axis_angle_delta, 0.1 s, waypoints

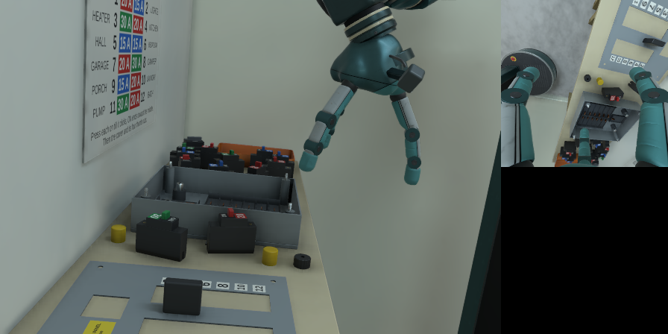R 533 317 176, 9 -8 -99, 87 -47 12, 148, tips 0 -84 153, 73 42 153, -73 42 153. Base. Camera 819 908 300, -25 -94 -23, -97 23 10

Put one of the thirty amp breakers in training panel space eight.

position: 0.7 -1.3 -1.1; rotation: -0.02 -0.13 -0.99 7.1
